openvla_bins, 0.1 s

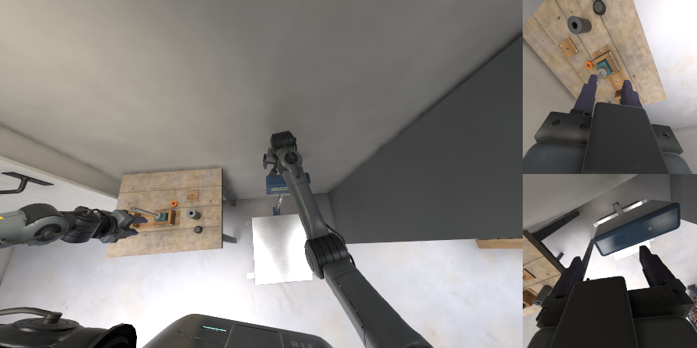R 71 -31 831, 0 36 93, 99 14 -5, 94. L -454 191 695, 10 26 96, -58 80 -15, 42. Base. Camera 967, 0 -36 -93

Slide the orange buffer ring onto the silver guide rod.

128 128 128 128 128 128 255 135 126 135 131 114 95 114 128 128 128
